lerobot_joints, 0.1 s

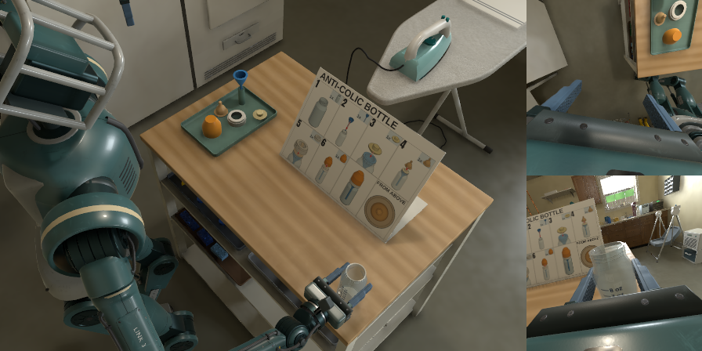R joints 6 48 -23 86 15 16 -148, 570 -335 94, 94 35 -1, 35 -94 -1, 60. L joints 49 123 -38 107 115 -98 -5, 233 539 349, 0 0 -100, 0 -100 0, 110. Torso joints 435. Base. Camera 189 -755 1185, 20 57 -80, 94 -34 0
{"right_j1.pos": 5.8, "right_j2.pos": 47.9, "right_j3.pos": -22.5, "right_j4.pos": 85.9, "right_j5.pos": 15.2, "right_j6.pos": 15.7, "right_j7.pos": -147.8, "right_grip.pos": 55, "left_j1.pos": 49.4, "left_j2.pos": 122.9, "left_j3.pos": -38.3, "left_j4.pos": 106.5, "left_j5.pos": 114.6, "left_j6.pos": -98.4, "left_j7.pos": -4.9, "left_grip.pos": 100, "t1.pos": 435.2, "forward.pos": 0.0, "left.pos": 0.0, "turn_left.pos": 0.0}

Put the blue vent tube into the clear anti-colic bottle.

{"right_j1.pos": 6.5, "right_j2.pos": 48.6, "right_j3.pos": -24.4, "right_j4.pos": 90.0, "right_j5.pos": 14.3, "right_j6.pos": 13.6, "right_j7.pos": -146.8, "right_grip.pos": 46, "left_j1.pos": 49.4, "left_j2.pos": 122.9, "left_j3.pos": -38.4, "left_j4.pos": 106.4, "left_j5.pos": 114.6, "left_j6.pos": -98.3, "left_j7.pos": -5.0, "left_grip.pos": 100, "t1.pos": 435.2, "forward.pos": -0.1, "left.pos": -0.1, "turn_left.pos": 0.0}
